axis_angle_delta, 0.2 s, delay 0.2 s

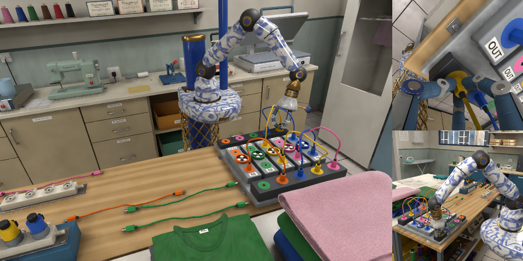R 427 246 60, 11 -31 -94, 30 -89 33, 9, tips 0 -10 141, 11 9 142, -11 8 142. Base. Camera 1278 -381 612, -85 21 -48, 27 96 -7

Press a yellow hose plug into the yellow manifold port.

position: 0.0 -0.2 0.1; rotation: -0.20 0.96 -0.17 0.4; gripper: 2.6; thumb: 0.0 2.4 -1.7; index: -3.2 -2.1 -3.0; middle: 3.2 -2.1 -3.0
base: 0.0 0.0 0.0
